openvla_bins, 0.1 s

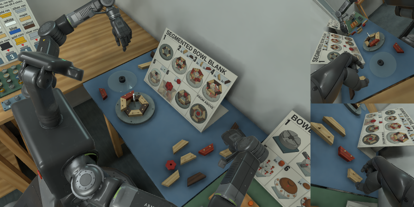R 307 183 972, 27 52 81, -40 -71 58, 21, tips 15 21 124, 15 72 126, 6 43 74, -10 40 66, -21 40 59. L -169 -286 1193, 0 61 79, -59 -64 49, 22, tips 15 -21 124, 15 -72 125, 6 -44 74, -10 -40 66, -21 -39 60. Base. Camera 931, -1 -61 -79

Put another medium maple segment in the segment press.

127 129 130 128 128 128 57 128 128 128 128 128 128 128 128 128 128 128 128 128 128 128 128 128 128 128 128 128 57 128 128 128 128 128 128 128 128 128 128 128 128 128 128 128 128 128 128
